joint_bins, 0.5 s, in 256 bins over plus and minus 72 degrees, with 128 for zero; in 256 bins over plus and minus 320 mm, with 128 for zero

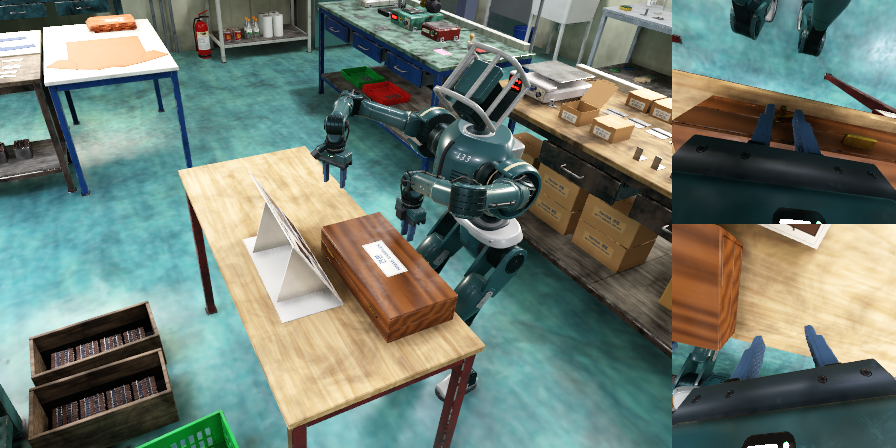R joints 104 46 -89 104 -78 98 28, 443 -195 180, 0 0 -100, 51 -86 0, 56. L joints 113 24 -110 130 100 -69 102, 289 55 81, 0 0 -100, -2 100 0, 26. Torso joints 333. Base. Camera 1060 1152 1066, -34 -74 -58, -91 41 2

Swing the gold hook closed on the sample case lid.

128 128 128 128 128 128 128 131 125 127 125 127 124 129 128 67 128 128 128 128
